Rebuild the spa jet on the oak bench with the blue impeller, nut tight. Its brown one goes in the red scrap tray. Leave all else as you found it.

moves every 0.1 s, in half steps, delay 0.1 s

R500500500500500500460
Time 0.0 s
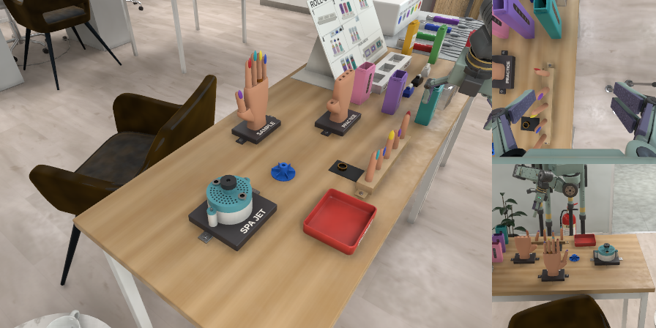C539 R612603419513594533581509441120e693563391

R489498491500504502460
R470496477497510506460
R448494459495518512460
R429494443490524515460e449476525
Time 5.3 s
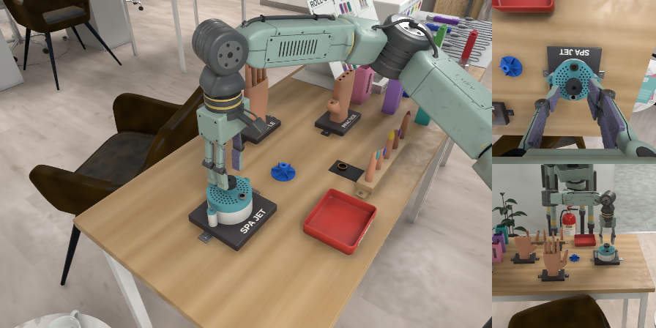C539 R487612384500600500439500421048e570566417

R500520500
hold
hold
hold
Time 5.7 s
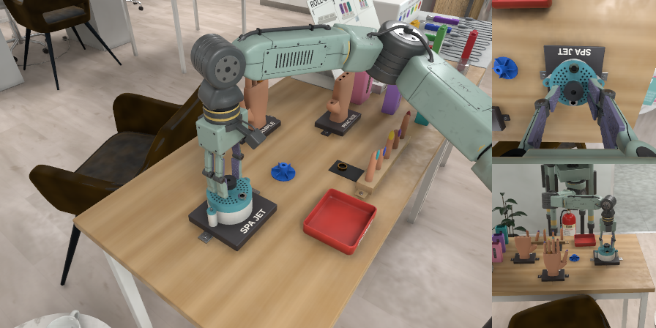C539 R487617384500600500439500421048e570568418

R500500500500500500460
R500500500500500500460
R500500500500500500460
R500500500500500500460
R500500500500500500463
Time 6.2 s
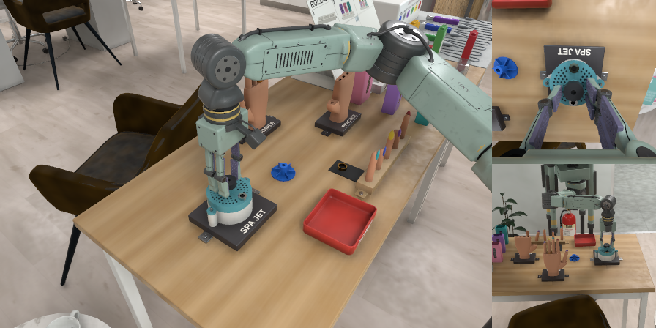C539 R487617385500600500439500421034e570568418

hold
hold
hold
R500498498500478500500
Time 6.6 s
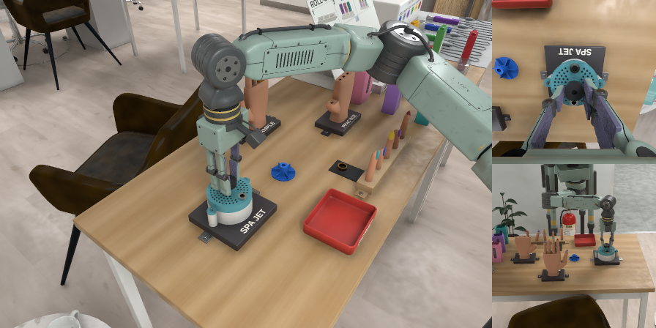C539 R487617385500600500439500421032e570568418

R500498498500436500500e498510502
R500498498500408500500
R500498498500400500500e498518504
R500498498500398500500
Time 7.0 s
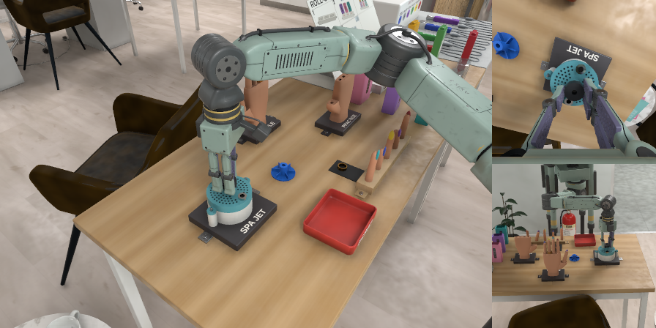C539 R487617385500600500474500403032e569571418

R502498500500400500500e494516501
R502496500500398498500e500500500
R502496500500400498500e506484499
R502496502500400500500
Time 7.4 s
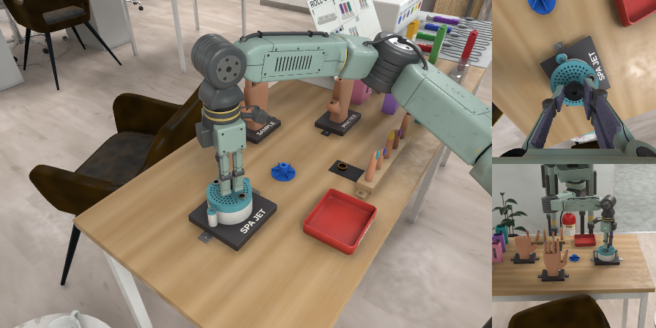C539 R487617384500600500549500413032e568573419

R502496502500400500500e498510502
R502496502500396500500e500498500
R502496502500396500500e502482496
R502496502500400500500
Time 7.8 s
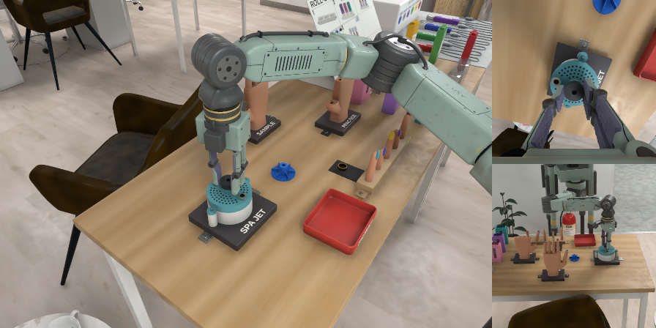C539 R487616384500600500596500471032e569573419

R500494504502402500500e494508499
R500494504502398500500e496506500
R500494504500400500500e506484499
R500494504500400500500e504486498
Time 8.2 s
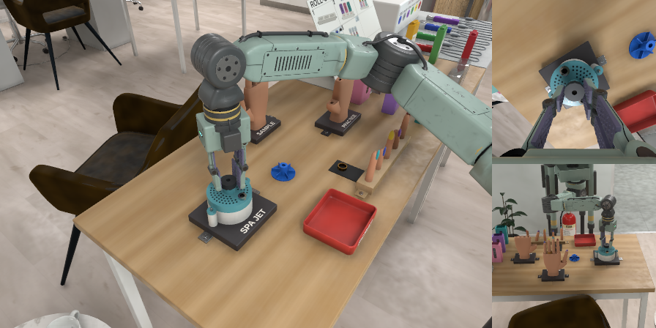C539 R487616384500600500589500545031e568574419

R500494504502398502500
R500494504500422502500e500508502
R498494504500464502500
hold
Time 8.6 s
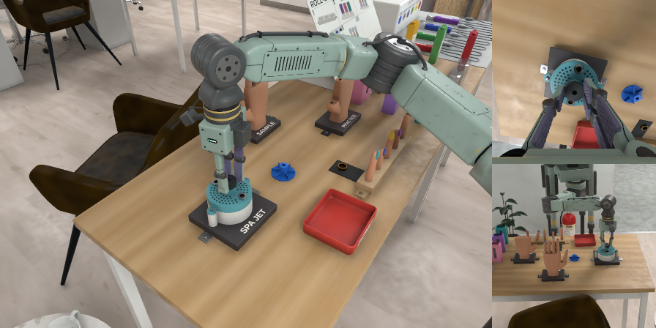C539 R487616384501600500539500592031e568574419

R498494504500500502500
hold
hold
R498496504500504502511
R498498502500514502500
